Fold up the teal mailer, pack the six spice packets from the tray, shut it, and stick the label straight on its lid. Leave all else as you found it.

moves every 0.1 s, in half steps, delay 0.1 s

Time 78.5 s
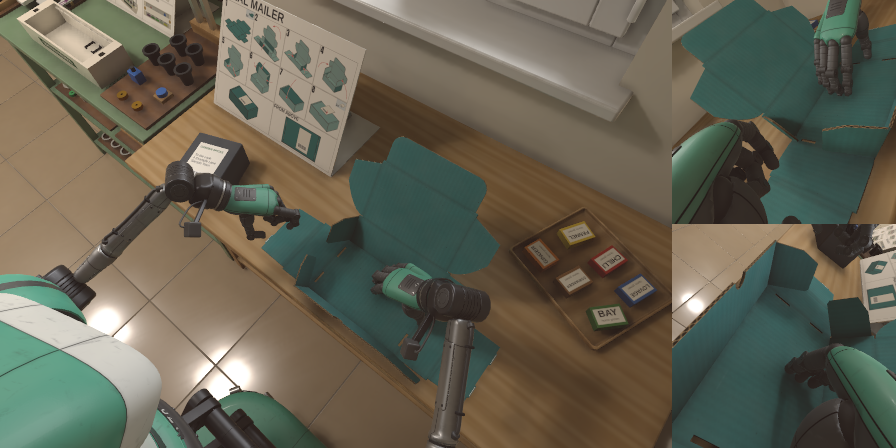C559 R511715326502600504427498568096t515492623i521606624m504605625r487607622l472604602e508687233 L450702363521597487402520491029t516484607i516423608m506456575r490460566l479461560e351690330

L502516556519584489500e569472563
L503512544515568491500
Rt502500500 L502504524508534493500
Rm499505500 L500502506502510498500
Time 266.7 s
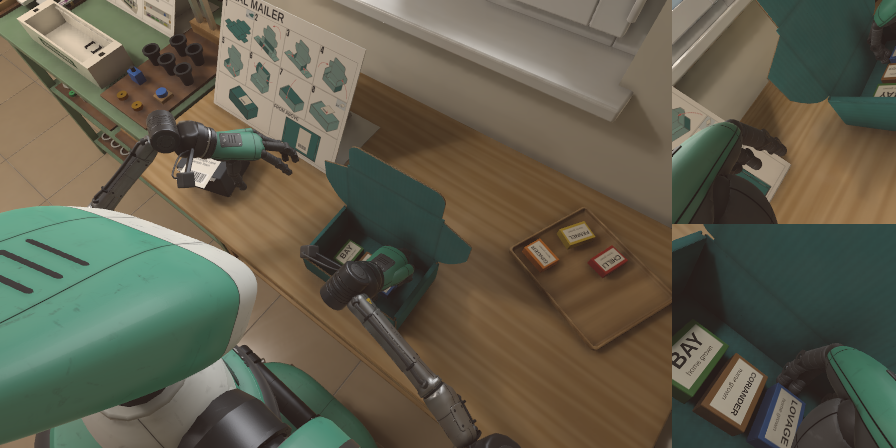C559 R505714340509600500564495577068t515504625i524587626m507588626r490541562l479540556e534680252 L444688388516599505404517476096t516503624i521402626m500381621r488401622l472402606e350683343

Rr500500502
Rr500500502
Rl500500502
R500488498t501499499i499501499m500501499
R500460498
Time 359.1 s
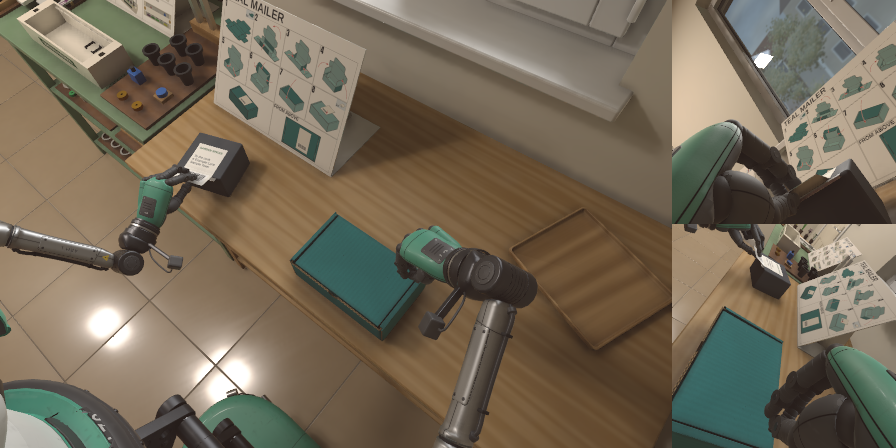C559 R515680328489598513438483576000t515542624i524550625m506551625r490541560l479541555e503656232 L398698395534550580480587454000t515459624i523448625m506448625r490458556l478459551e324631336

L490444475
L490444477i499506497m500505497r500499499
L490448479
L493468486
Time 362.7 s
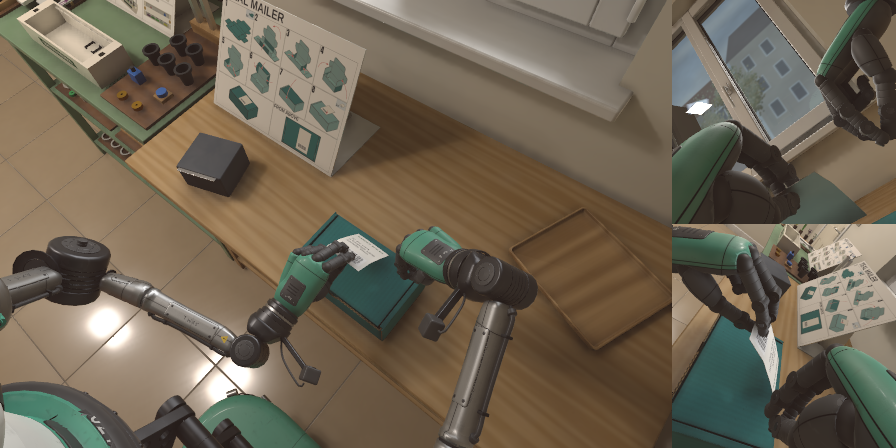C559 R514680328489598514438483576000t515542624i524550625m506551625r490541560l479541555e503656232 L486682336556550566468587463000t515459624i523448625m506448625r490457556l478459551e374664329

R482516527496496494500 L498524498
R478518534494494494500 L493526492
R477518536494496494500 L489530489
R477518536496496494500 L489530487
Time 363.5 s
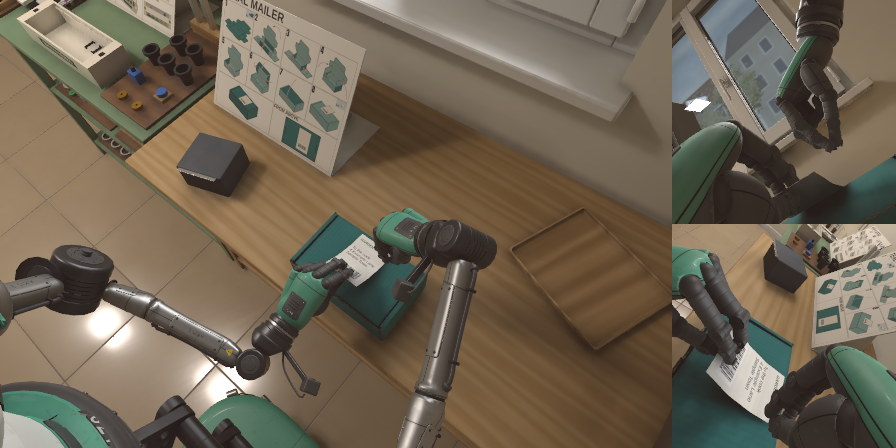C559 R507687340495600505433493574000t515542624i524550625m506551625r490541560l479541555e499652246 L483695333556550566468587463000t515459624i523448625m506448625r490457556l478459551e374667326

Lt501488495i499505498m499505498
hold
R500500498
hold
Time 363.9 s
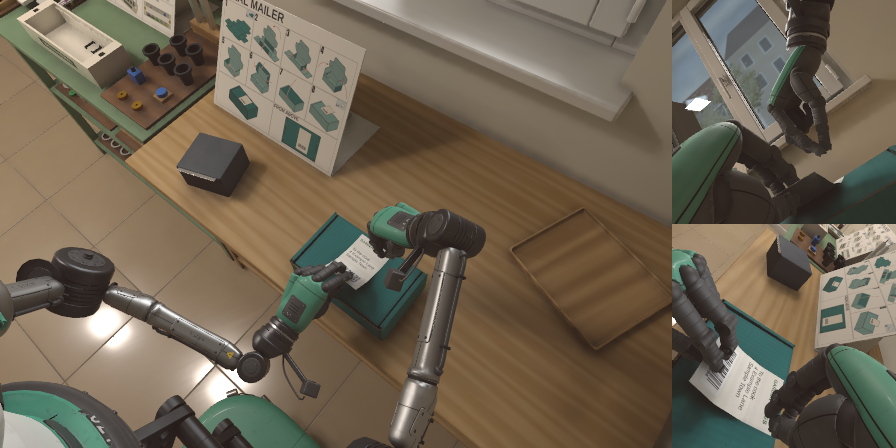C559 R505688343496600504432495573000t515542624i524550625m506551625r490541560l479541555e498650248 L483696333556550566468587462000t515459624i524448625m506448625r490457556l478459551e374667325

R496502502
R479516514500498500500
R462532525
R466536523
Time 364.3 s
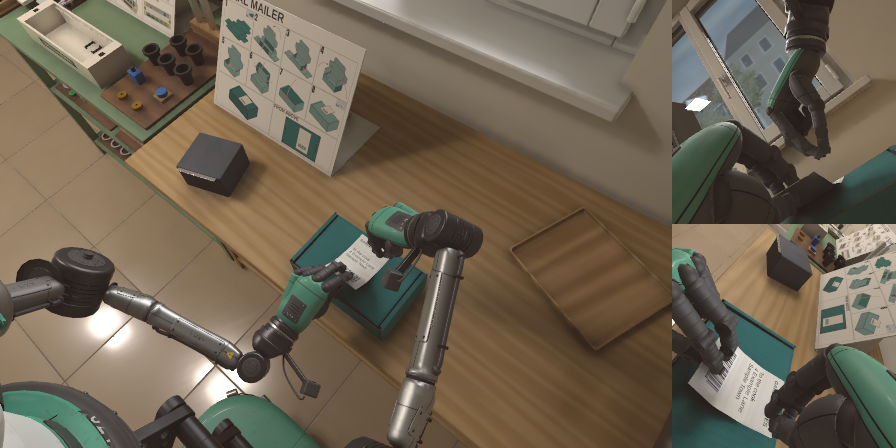C559 R503690344496600504432494573000t515542624i524550625m506551625r490541560l479541555e497651249 L483696333556550566467587462000t515459623i524448625m506448625r490457556l478459551e374667325

R479532516
R490528507
R498526500
R500516498
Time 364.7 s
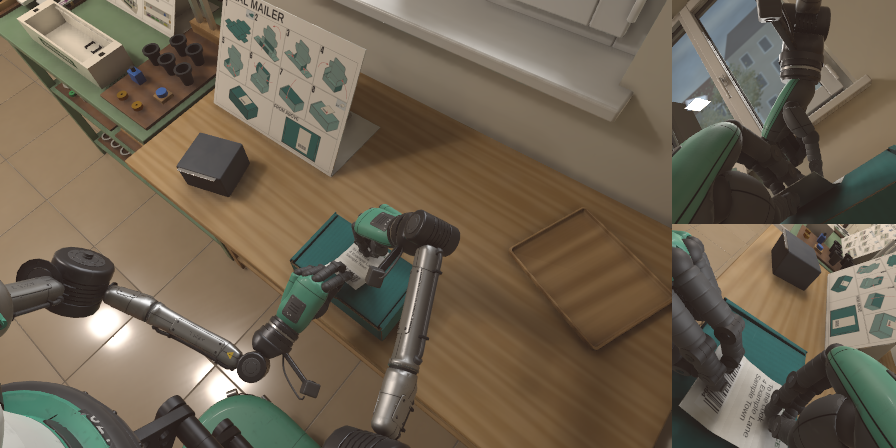C559 R498697348496600504431495572000t515542624i524550625m506551625r490541560l479541555e493652252 L483696333556550566467587462000t515459623i524448625m506448625r490457556l478459551e374667325

Rt500506499i499495499m500497499r499500501
hold
hold
Ri498495498 L500498500t501491497i499504499m500504498
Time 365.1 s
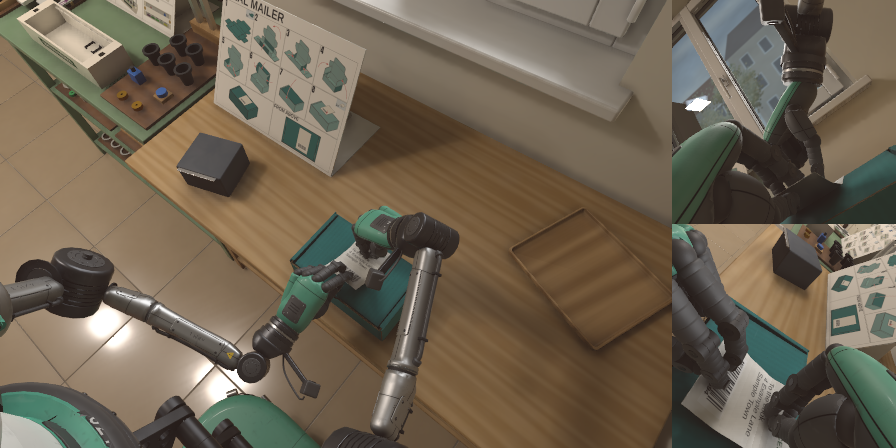C559 R498698348497600505431494572000t515543624i525550626m506550625r490541561l479541555e493652252 L483696333556550566467587463000t515459623i524448625m506447625r490457556l478459551e374667325

Lt500497499i500501499m500501499
L500496500t500501500i500499500m500499500
L500494502t500501500m500499500
L500494502t500502500i500498500m500498500
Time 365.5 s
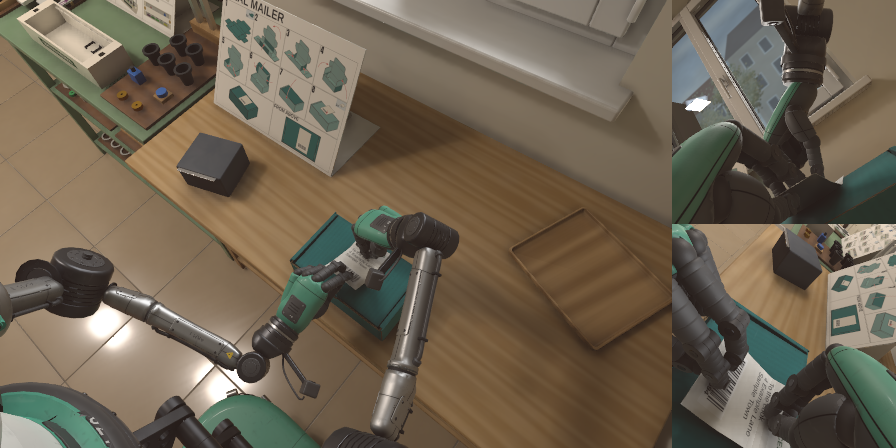C559 R498698348497600505431494572000t515543624i524550625m506550625r490541561l478541555e493652252 L483696333556550566467587463000t515460624i524447625m506447625r490457556l478459551e374667325

Lt500502500i500497500m500497500
L500496500t500506500i500493500m500493500r500501501l500501501
L498496498t500509500i500492500m500492500r500501502l500501504
L489496487t500509499i500493500r500502506l500501503
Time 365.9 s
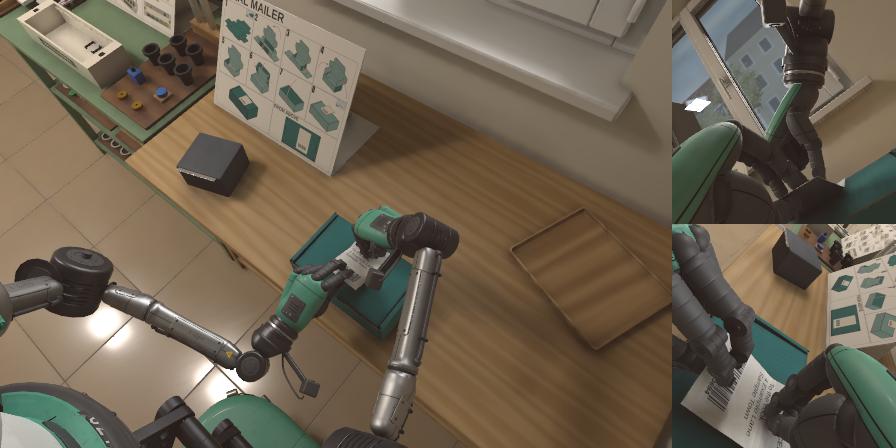C559 R498698348497600505431494572000t515543624i524550625m506550625r490541561l478541555e493652252 L483695333556550566467587463005t515464624i524444625m506443625r490457556l478459551e374667325

L476496472t499507499r500501504l501501506
Rt499505498 L463496457r500503504l501501504
L450492450r500502503l501501504
L437484461t499499499r500501503l500500502e456496503
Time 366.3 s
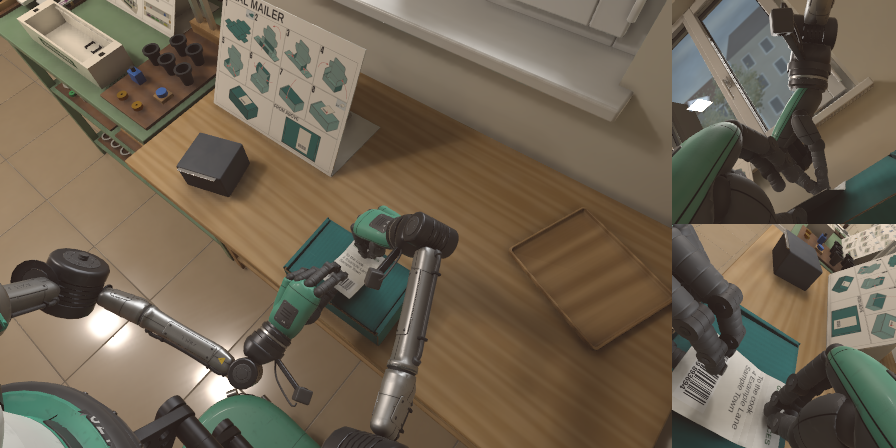C559 R498698348496600504431494572000t517544624i525551626m506549625r490541561l478541555e493652252 L479694329556549566468587463022t516475624i524437625m506437625r490460561l478460557e371668324

Ri498497499 L426478481t499498500e445486516
Rt500505498i498496498m500497498 L422476508r500500502l500500501e434474523
Rt500506498i498495498 L425476522t499498500r500499502e432468525
Rt501508497m500496498r500501499l500500499 L453484518t500498500
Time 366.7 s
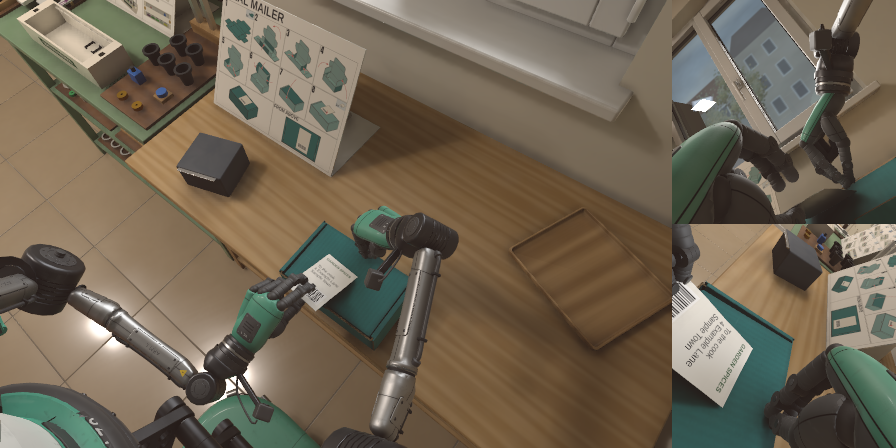C559 R498698348496600505431494572000t516544623i524551626m506550625r490541561l478541555e493652252 L464690324556550566467587462021t515473624i524437625m506437625r490461564l478461559e359665327

Rt501509497i498493498 Lt500498500
Rt501510496i498493497m500495497r500501498l500500498 L502500502t500498501
Rt501511496
Lt501499500
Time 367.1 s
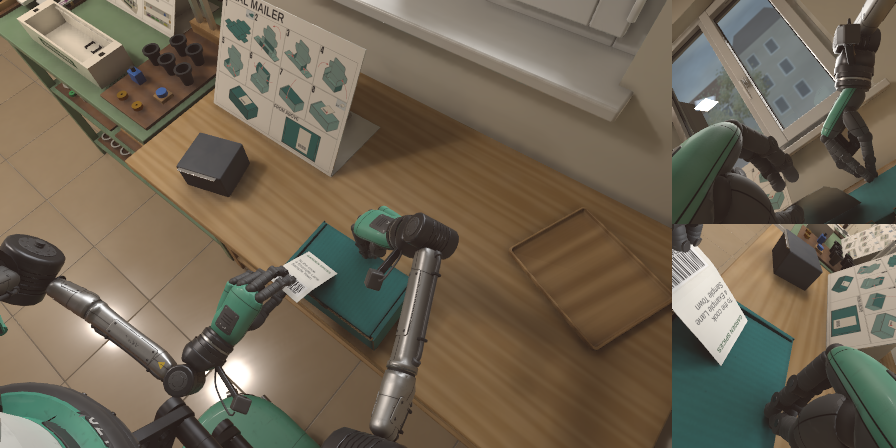C559 R498698348496600505431494572000t516545623i524551626m506549625r490542560l478541554e493652252 L458688326557550566467587462019t514471624i524437625m506437625r490460566l478461560e353662329

Rt501513494i497491496m499494497r500501498l501501499 Lt501499500
Rt501514494 L500502504
Rt501515493i497490496m499493496r500501498l500501498
L502502504
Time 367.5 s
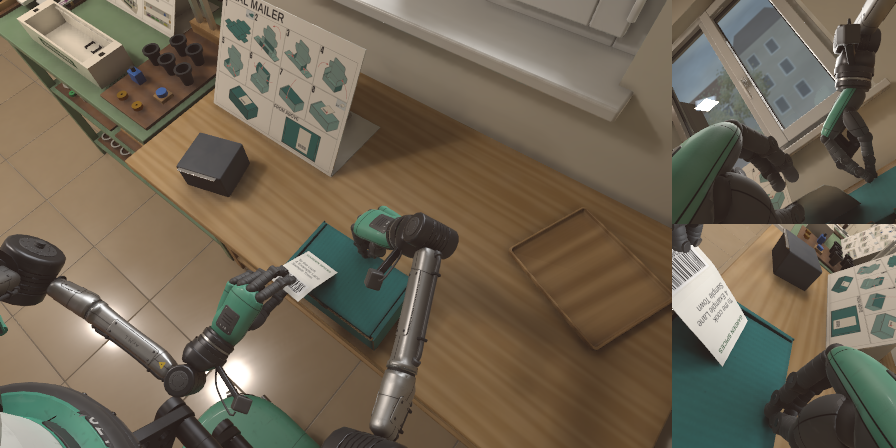C559 R498698348496600505431494572000t516545623i524551625m506549624r490543558l479541553e493652252 L458688327556550566468587462018t515470624i524437625m506437625r490460566l478461560e353662329

Rt501514494
Rr500500499
hold
R504504498t501512495i497492497m500494497 Li500504500m500504500
